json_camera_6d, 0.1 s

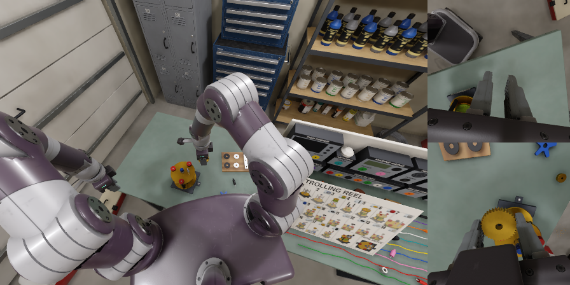R -50 72 773, 0 53 85, 8 85 -53, 50. L -410 178 664, -1 54 84, -67 -62 40, 22. Base. Camera 896, 0 -54 -84
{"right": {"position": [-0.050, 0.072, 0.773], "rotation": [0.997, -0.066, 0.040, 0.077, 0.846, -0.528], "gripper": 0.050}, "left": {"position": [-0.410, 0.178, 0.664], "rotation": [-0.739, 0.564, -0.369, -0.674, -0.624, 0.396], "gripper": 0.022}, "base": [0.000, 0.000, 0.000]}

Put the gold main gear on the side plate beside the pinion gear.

{"right": {"position": [-0.099, 0.088, 0.739], "rotation": [0.998, -0.043, 0.035, 0.055, 0.842, -0.536], "gripper": 0.040}, "left": {"position": [-0.410, 0.178, 0.664], "rotation": [-0.739, 0.564, -0.369, -0.674, -0.624, 0.395], "gripper": 0.022}, "base": [0.000, 0.000, 0.000]}
